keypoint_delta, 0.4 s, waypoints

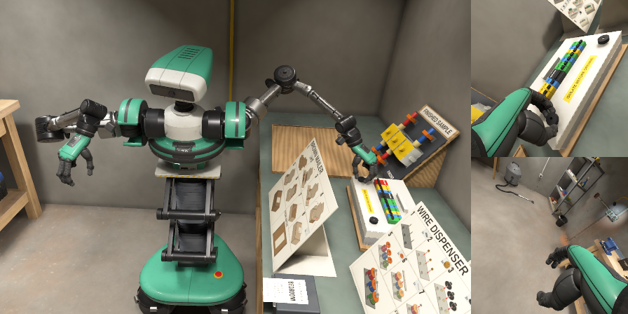R -487 619 944, 1 100 0, -57 0 -82, 55, tips 15 12 124, 24 82 125, 6 82 125, -10 41 66, -21 39 60. L 515 726 1146, 0 100 -1, -82 1 57, 19, tips 14 -31 124, 24 -65 126, 6 -64 125, -10 -43 56, -22 -42 51. Base. Camera 826, 1 49 87, 100 -3 0

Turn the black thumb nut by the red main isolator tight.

R500500500t500500500i500500500m500500500r499500499l500500500 L501499499525500502472500499t501493498i499508498m500503499r500500500l500500500 B500500500
